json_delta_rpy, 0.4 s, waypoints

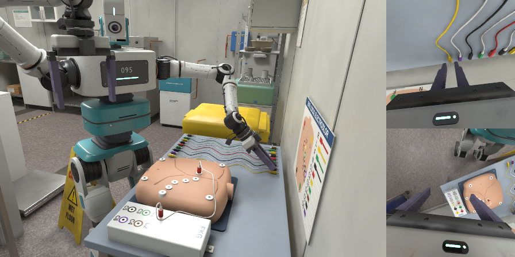R 370 -239 373, 0 0 -100, 0 100 0, 128. L 595 424 40, 62 36 -70, -51 86 0, 25. Base. Camera 1048 -482 538, -68 65 -34, 68 73 3

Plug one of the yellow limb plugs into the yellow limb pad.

{"right": {"position": {"x": -0.1, "y": -0.2, "z": 0.1}}, "left": {"position": {"x": 3.3, "y": 1.3, "z": -23.1}, "grip": 0.23}, "base": {"forward": -0.1, "left": 0.0, "turn_left": 0.0}}
